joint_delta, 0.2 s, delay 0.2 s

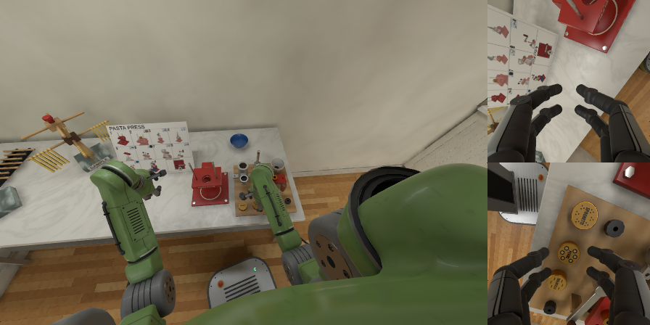R joints 1 -26 39 91 47 -130 40, 383 -201 68, 0 0 -100, 99 11 -1, 58, tips 18 -37 146, 18 37 147, -18 37 147, -18 -37 147. L joints 2 -22 60 91 135 127 138, 522 213 261, 45 2 -89, -89 -10 -45, 21, tips 18 19 147, 18 -18 146, -18 -18 146, -18 18 146. Torso joints 805. Base. Camera 101 -25 842, 56 -20 -81, -34 -94 0

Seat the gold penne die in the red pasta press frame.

R503518448485449587444501t500501500i500501500m500501500r500500500 L500500500500500500500501t500499500i500500500m500500500r500500500 B500500500
